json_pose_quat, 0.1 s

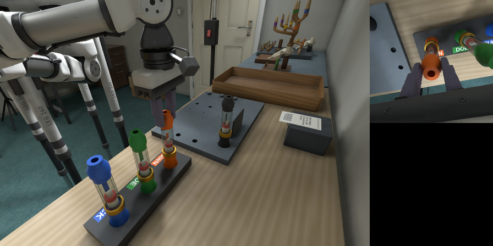R 701 -64 179, 0 1 -100, 4 -100 -1, 33. Camera 947 -325 387, -50 68 -54, 82 57 -4
{"arm": {"position": [0.701, -0.064, 0.179], "rotation": [0.003, -1.000, -0.018, 0.002], "gripper": 0.033}}

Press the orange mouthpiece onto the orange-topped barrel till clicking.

{"arm": {"position": [0.701, -0.064, 0.178], "gripper": 0.048}}
